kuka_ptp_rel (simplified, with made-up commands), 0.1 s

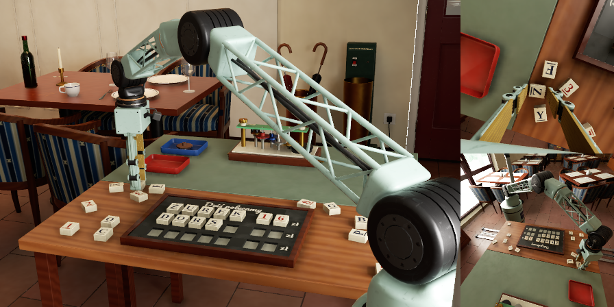R joints 38 65 49 0 66 -50, 866 -646 34, 0 0 -100, -21 98 0, 56. Torso joints 12. Base. Camera 79 854 690, 29 -90 -33, -95 -30 -2

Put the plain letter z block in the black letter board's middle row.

GRIP(33.9)
